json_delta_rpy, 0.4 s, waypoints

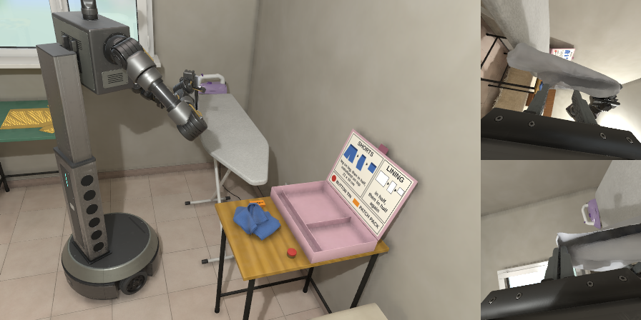R 509 -133 421, 80 60 0, 0 -1 -100, 2. L 495 21 212, 21 -98 -3, -4 -5 100, 45. Base. Camera -648 -1543 1049, 64 56 -53, 70 -71 9

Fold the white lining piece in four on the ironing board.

{"right": {"position": {"x": -0.3, "y": -0.1, "z": 0.6}, "grip": 0.00}, "left": {"position": {"x": 0.8, "y": -0.9, "z": 2.9}, "rotation": {"roll": -3.1, "pitch": 14.8, "yaw": -1.0}}, "base": {"forward": -0.1, "left": 0.0, "turn_left": 0.0}}
